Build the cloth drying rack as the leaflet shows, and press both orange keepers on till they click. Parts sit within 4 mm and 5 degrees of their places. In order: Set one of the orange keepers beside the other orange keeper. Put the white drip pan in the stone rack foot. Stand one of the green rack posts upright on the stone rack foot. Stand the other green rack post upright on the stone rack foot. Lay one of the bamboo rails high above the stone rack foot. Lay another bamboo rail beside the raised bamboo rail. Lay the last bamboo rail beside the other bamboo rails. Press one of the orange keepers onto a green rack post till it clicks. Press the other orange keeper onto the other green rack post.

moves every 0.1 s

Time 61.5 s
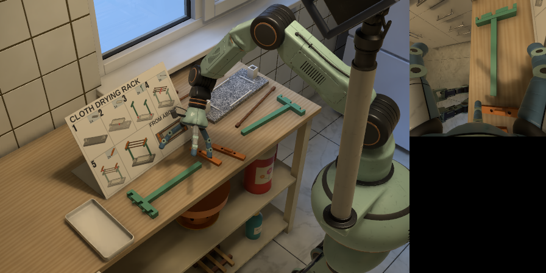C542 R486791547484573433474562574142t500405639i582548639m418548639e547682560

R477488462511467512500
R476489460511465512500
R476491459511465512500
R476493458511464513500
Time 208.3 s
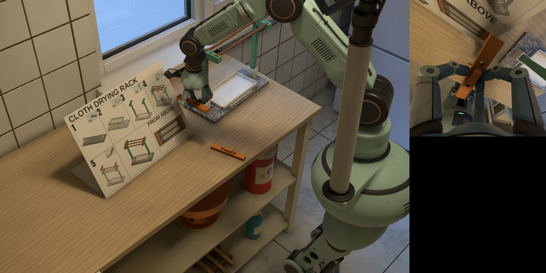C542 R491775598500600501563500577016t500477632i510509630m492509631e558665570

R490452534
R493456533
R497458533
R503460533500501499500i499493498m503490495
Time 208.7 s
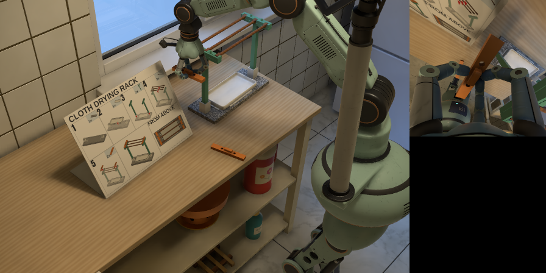C542 R488755613500600500563500577016t500477632i510509630m492509631e561665574

R509462534
R515469533501501500500
R520476529501501500500
R523485524500501499500
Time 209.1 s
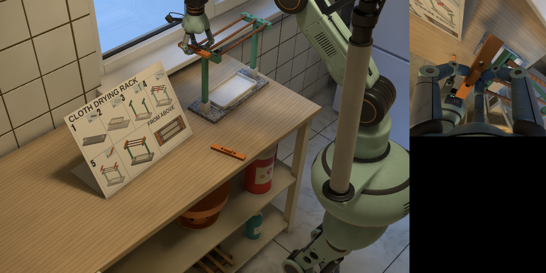C542 R495741627500600501565499576016t500476633i510509630m492509631e565664579

R523493521500501499500
R517501514
R510506508
R504506503
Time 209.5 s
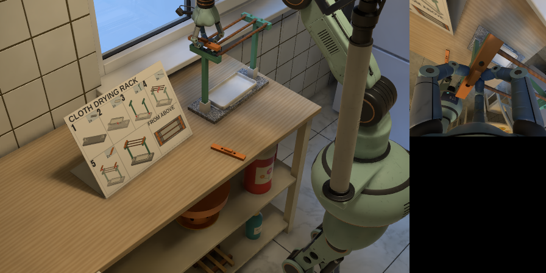C542 R502741634501600501565499576016t500476633i510509630m492509631e569662581

R501505501t500510494i500494498m502490495
hold
R500501500
hold
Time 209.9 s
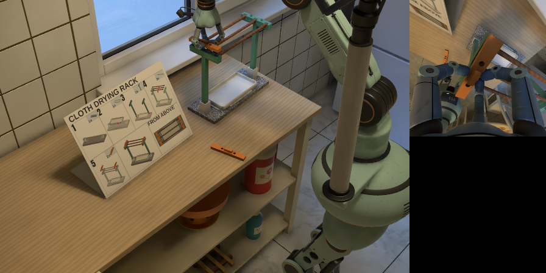C542 R502742634501600501565499576016t500476632i510509630m492509631e569662581

hold
R500501500
R501502500501501501500
R501503500502502502500
R501503500502502503500
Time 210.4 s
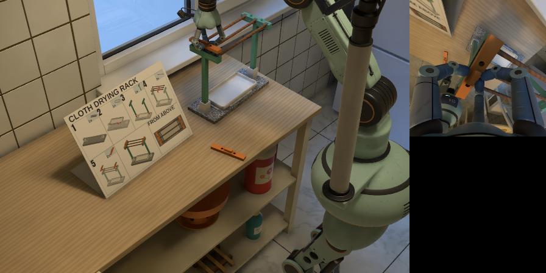C542 R503743634500600502566498575016t500476632i510509630m492509631e570661581

R501505500i501494499m501490496
R501506500
R500506500
R500505500
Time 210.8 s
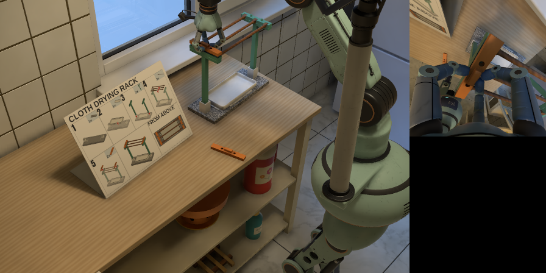C542 R503746634498600503567499574016t500476632i510509630m491509631e570661581

R500505500
R500505500
hold
R500502500
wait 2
Rt500517490i495490494m507486490
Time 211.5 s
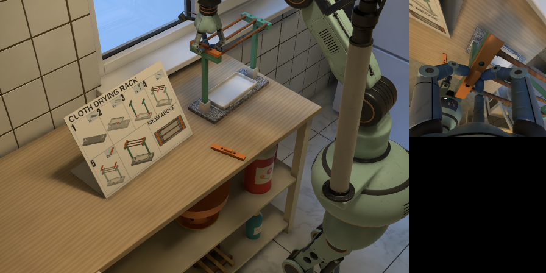C542 R503747634498600503567499574016t500476632i510509630m491509631e570661581

Rt500522486i489486488m513483484
R500504500t500522485i488486488m514483483
R500505500
R500507500t500521486i491486489m511483485
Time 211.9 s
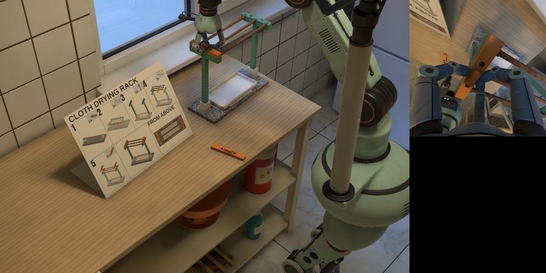C542 R503747634498600503567499574014t500477632i507509629m494509629e570661581

R500509500
R500510500
R500510500
Rt500519491i487488487m514486485
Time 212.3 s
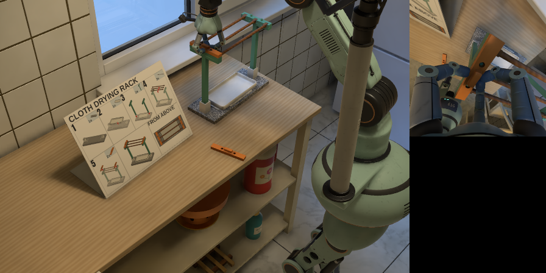C542 R503748634497600504567499574014t500477630i507509628m494509628e570661581

R499510501
R499510501500500500500
hold
hold
R500505500
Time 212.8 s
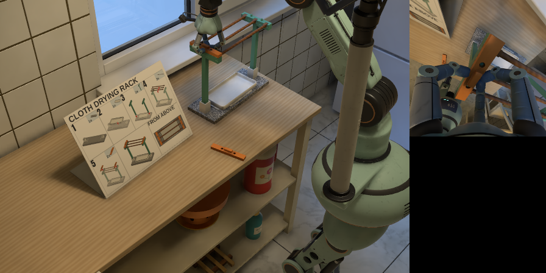C542 R503748634497600504567499574014t500478630i507510628m495509628e570661581

R499501500
R499501501
R500501501
hold
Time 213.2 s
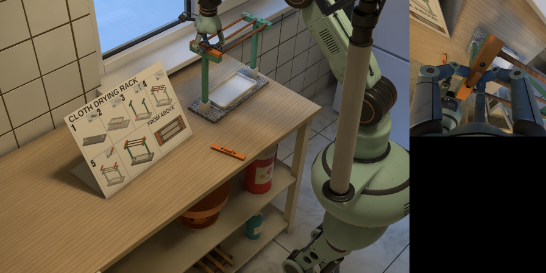C542 R503747634498600503567499574014t500478631i507510629m495510629e570661581

hold
Rt500514492i489490489m512490488
Rt500505498i496496497m504496497
Rt500499500i501500500m499500500
Rt500497500i503501500m497501500
Rt500495500i505502500m495502500
Rt500491502i514505502m484506502
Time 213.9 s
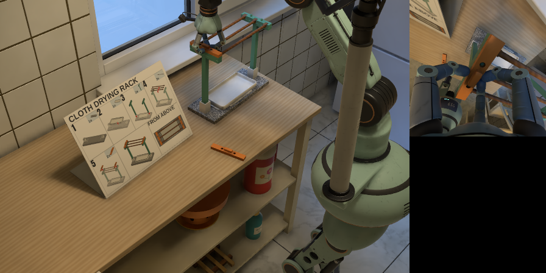C542 R503747634497600503567499574019t500475631i509511629m493511629e570661581

Rt500491503i514504503m482504503
Rt500498501i511502503m487502502
Rt500504500i505500502m494499501
R500498499i502499501
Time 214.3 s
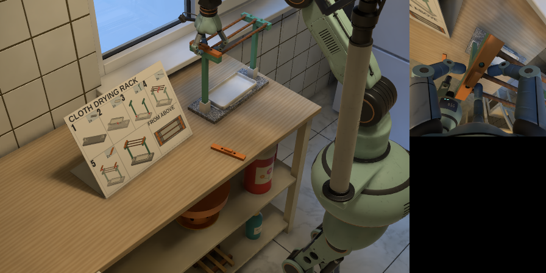C542 R503748634497600504567499574040t500470633i523514632m477514632e570661581

R502495498t500498501
R509492493t500502498i497498498m503498498
R518489486t500499500i502501501m498501501
R529491477i502501501m498501501
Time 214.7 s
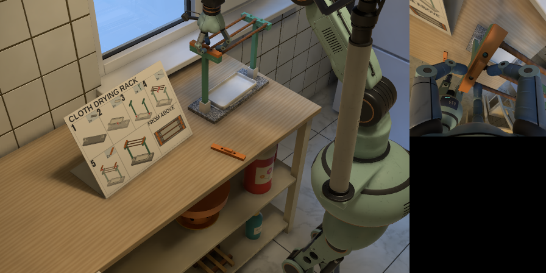C542 R507744631497600504567499574036t500472632i522513631m478513631e574657578

R536497470500499499500
R539506465499498499500
R538514462499497499500
R533523461499497499500
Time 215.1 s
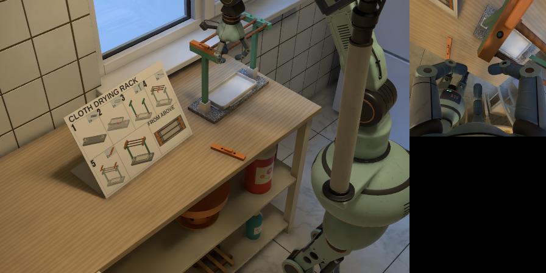C542 R523747617498600504565499576041t500471633i525514633m475514633e586646567

R526531462499497499500
R516538465499496499500
R508543468499495499500
R501549471499495499500
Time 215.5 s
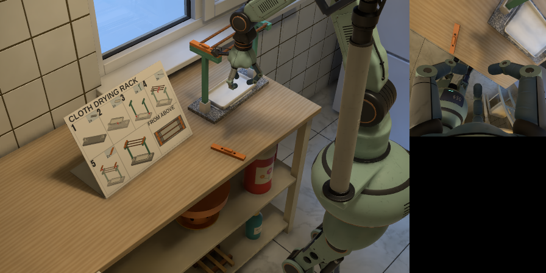C542 R531763601499600503560499580041t500471633i525514633m475514633e587644563

R496554472499495500500
R492557474499495500500
R490557476499495500500
R488555478499495500500
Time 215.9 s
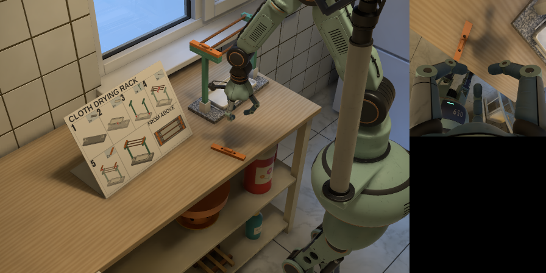C542 R528788589500600502554499584041t500471633i525514633m475514633e572653567

R488550480499496500500
R490545482499496500500
R491538485499496501500
R494526490
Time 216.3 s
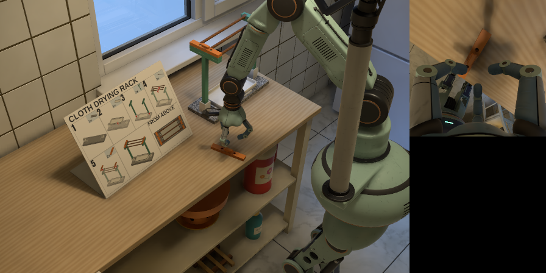C542 R524806582500600500549499587041t500471633i525514633m475514633e557666570

R497513495
R499505498
hold
hold
hold
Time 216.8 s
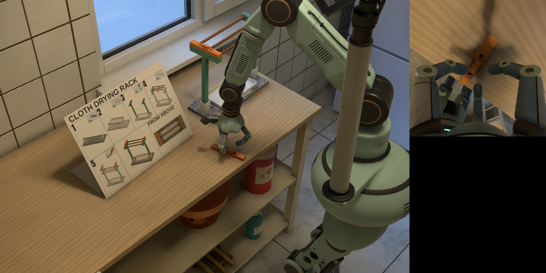C542 R523811580500600500548500588041t500471633i525514633m475514633e555669570

R500501500
R500503500
R499505500
R499506500
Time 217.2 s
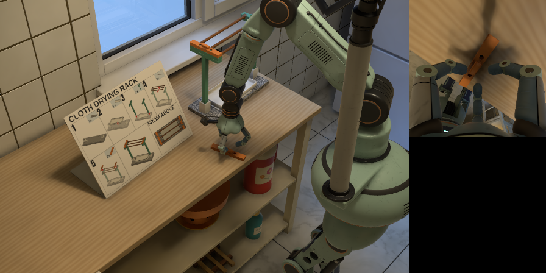C542 R523813580500600500548500587041t500471633i525514633m475514633e554669570

R500505500
R500505500
R500505500
R499505500
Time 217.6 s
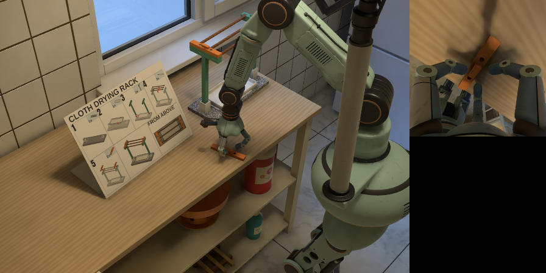C542 R522815580500600500548500587041t500471633i525514633m475514633e553671570

R500505500
R500506500
R500506500
R500505500
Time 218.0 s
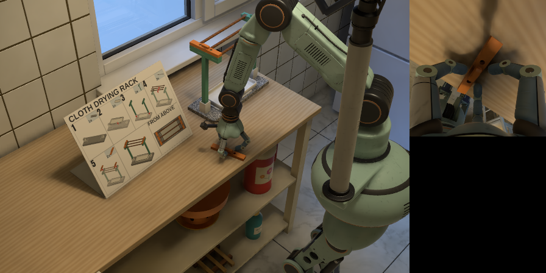C542 R522817580500600500548500588041t500471633i525514633m475514633e551673571

R500505500
R500505500
R500505500
R500505500
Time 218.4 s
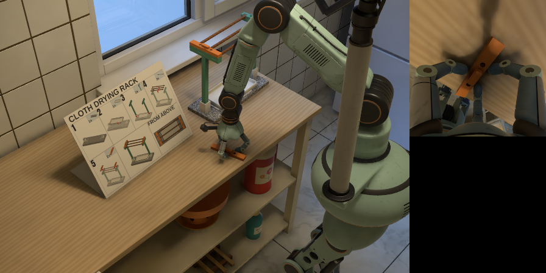C542 R522820580500600500548500588041t500471633i525514633m475514633e550675572

R500505500
R500505500
R500500500
hold
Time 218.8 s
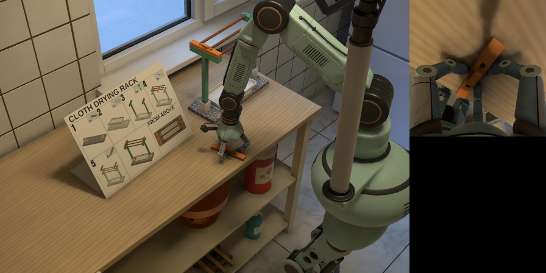C542 R522820580500600500548500588041t500471633i525514633m475514632e550676572

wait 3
Ri501500500
R500500500t500506500i496497500m504498500
hold
Rm504498500
Rt500503500i495498500m504498500
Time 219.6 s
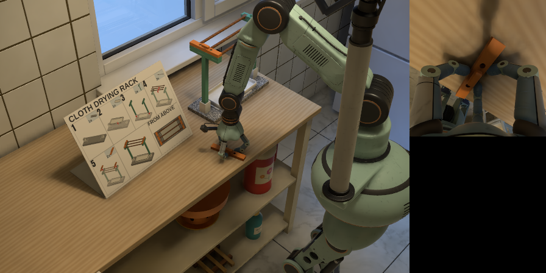C542 R522820580500600500548500588033t500476633i522512633m478513632e550676572

Rt500499500i495498500m504498500
Rt500498500m504497500
Ri495497500m500499500
Rt500503499i497498498m503498498
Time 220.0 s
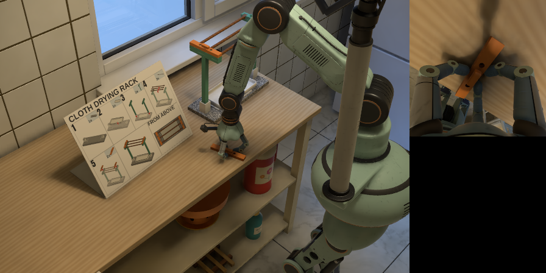C542 R522820580500600500548500588028t500475633i517511633m482511633e550676572

Rt500507497i494496495m506496496
Rt500509495i491494492m510494493
Ri492494494
R500499500t500509496i493493495m508494495
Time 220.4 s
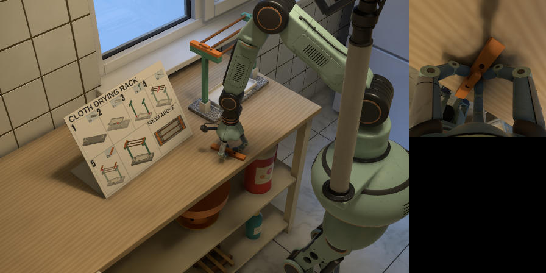C542 R522820580500600500548500588022t500477632i513510630m486510630e550676572

Ri495493497m505494497
Ri497493497m503494498
Ri497493497
hold
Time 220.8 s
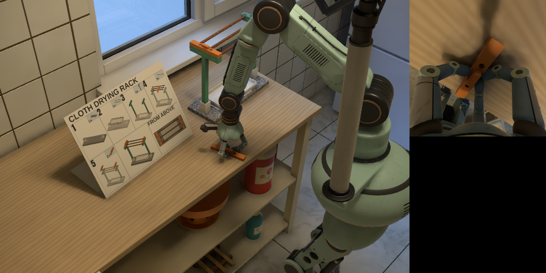C542 R522820580500600500548500588019t500477632i511510630m489510630e550675572

hold
Rt500510495i498492497m501493498
hold
R500498500
R500496500
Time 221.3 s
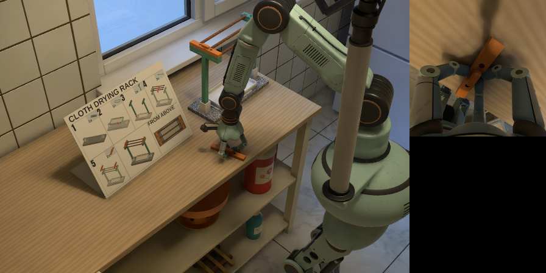C542 R522819580500600500548500588019t500477633i511510630m489510630e550675572

R500493500
R500490500
R500488500
R500489500t500510494i499491497m500492498
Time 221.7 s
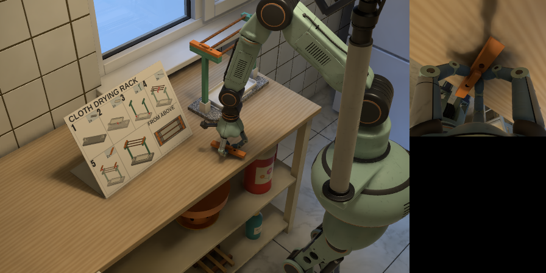C542 R522815580499600500548500587019t500477633i511510630m489510630e552672571

hold
hold
R500500500
Ri500491498m499492498
R501498501
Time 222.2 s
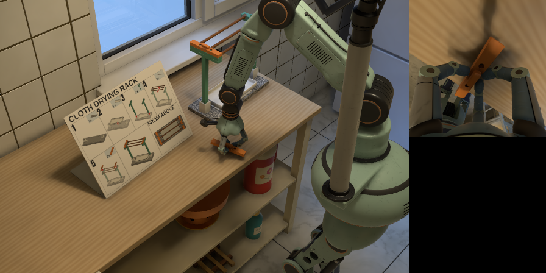C542 R522814580500600500548500588019t500477632i511509631m488509630e553671570

R502496503
R505491507500501500500
R510484513
R515475520500502500500
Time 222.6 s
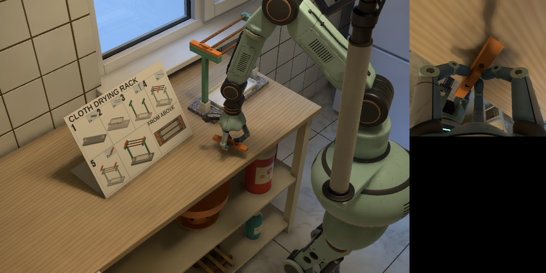C542 R525810583499600500549500587019t500477632i511509631m488509630e557667571

R521465528500502499500t500511493i501491497m498492498
R525459533500502499500
R526457534500503499500
R527457534500503499500
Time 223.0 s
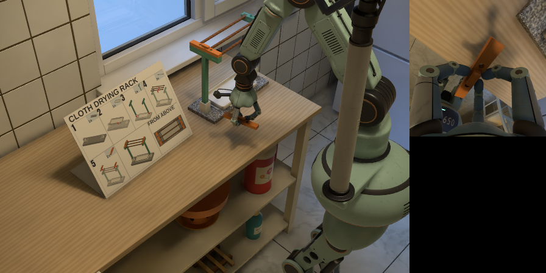C542 R535793597500600500552500585019t500477632i511509631m488509630e572656573

R527457535500503499500
R525458535500503499500
R524459535
R523461534500502498500
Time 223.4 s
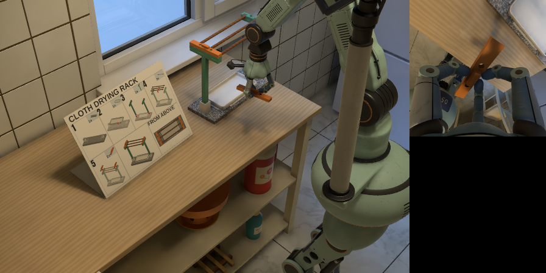C542 R546775612499600499555501583019t500477632i511509631m488509630e588647572

R523460536501503498500
R523459539501503499500
R522459541500503499500
R520461543500503498500
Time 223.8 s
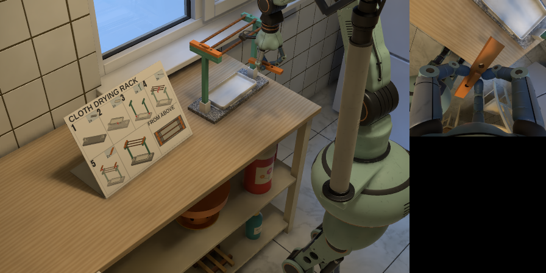C542 R556757628500600500559500581019t500477632i511509631m488509630e597644571

R517463545500503498500
R513466546500503499500
R510470548
R505476549501502499500
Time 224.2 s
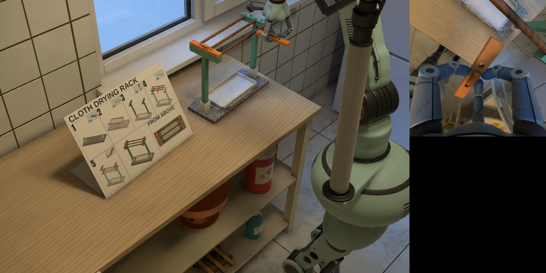C542 R562741648501600499562500578019t500477632i511509631m488509630e598646578

R499481552501502499500
R492486555500502499500
R485493557
R480501555501501500500
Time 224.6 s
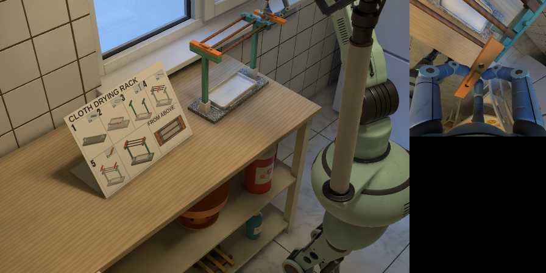C542 R560734672502600499564500577019t500477632i511509631m488509630e593658595

R478509549501501500500
R480514540501501500500
R486516525
R491514514
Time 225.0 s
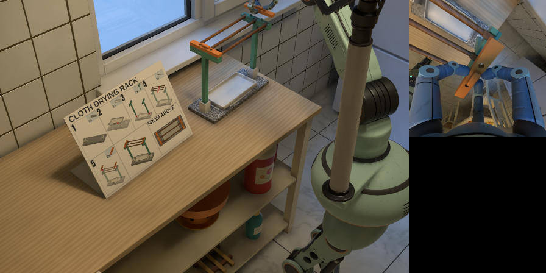C542 R552738688502600499565499576019t500477632i511509631m488509630e587677611

R496509506
R498505501
R499502500
hold
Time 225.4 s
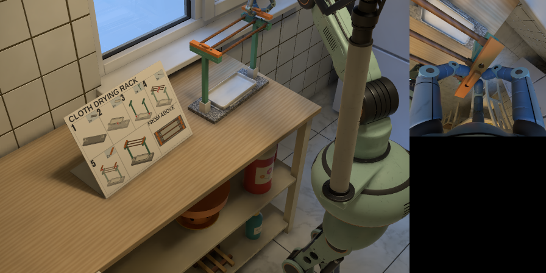C542 R551742690502600500565499576019t500477632i511509631m488509630e586680612

hold
hold
R500502500
R500503500501500500500
R499504500
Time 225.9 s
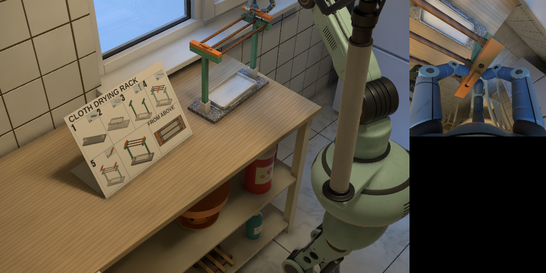C542 R551742690502600501565498576019t500477632i511509631m488509630e586679612

R499505500501500500500
R499506500
R500505500
R500506500
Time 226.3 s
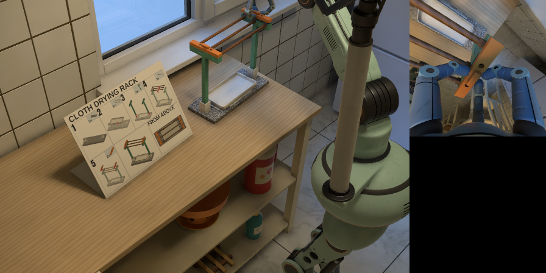C542 R550745690502600501565498576019t500477632i511509631m488509630e586679611

R500505500
R500505500
R500504500
R500503500
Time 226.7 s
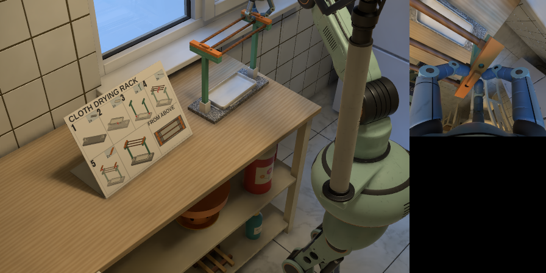C542 R550747690502600501565498576019t500477632i511509630m488509630e586679611

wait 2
Rt500515490i498490496m501490497
Rt500521485i491486490m508487491
R500503500t500523483i487484487m511485488
R500505500
R500507500t500521485
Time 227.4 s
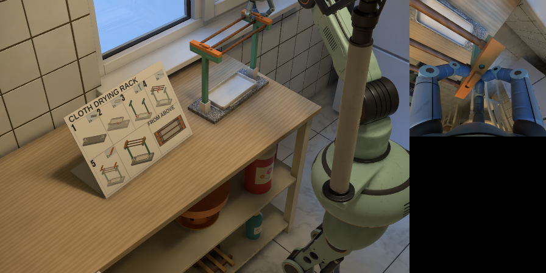C542 R550747690502600501565498576016t500478631i508510629m490510629e586679611

R500508501i491483488m509483489
R500509501
R500510500i494482490m507483491
R499509500
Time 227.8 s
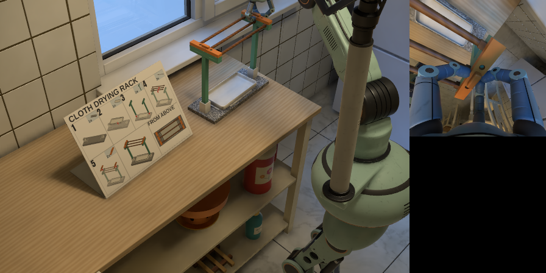C542 R550748690502600502565498576015t500478629i507510629m491510628e586679611

R499509500
hold
Rt500518491i488487486m514487486
R500508501
R500505501
R500502500
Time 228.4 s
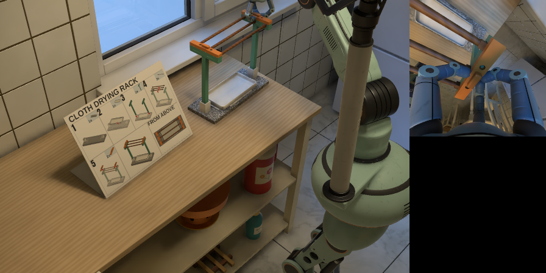C542 R550748690502600501565498576015t500479630i507511629m491510628e586679612

R499501500
hold
R500501500
hold
Rt500513493i489490489m511490489
Rt500505498i496496497m504496497
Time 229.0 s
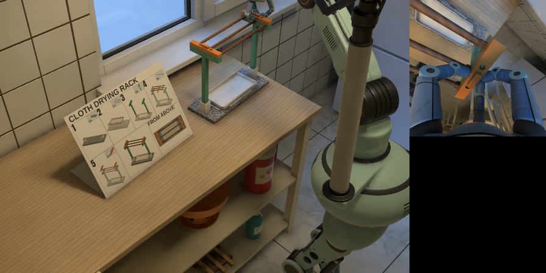C542 R550747690502600501565498576016t500479630i506511629m491511629e586679611

Rt500499500i501500500m499500500
Rt500497500i503501500m497501500
Rt500495500i505502500m495502500
Rt500492501i515505502m488504502
Rt500492503i516503503m487503503
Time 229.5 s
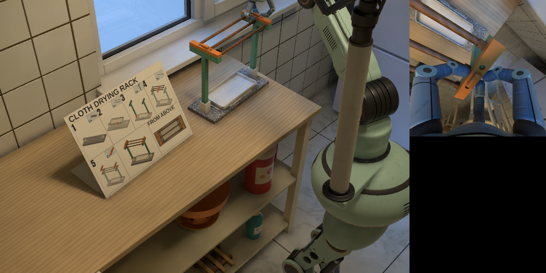C542 R550748690502600501565498576025t500474630i511513629m486513629e586679612

Rt500492504i512501503m491501503
Rt500494504
R500499500t500495504m498499501
R500495499t500492507i508504506m491504506
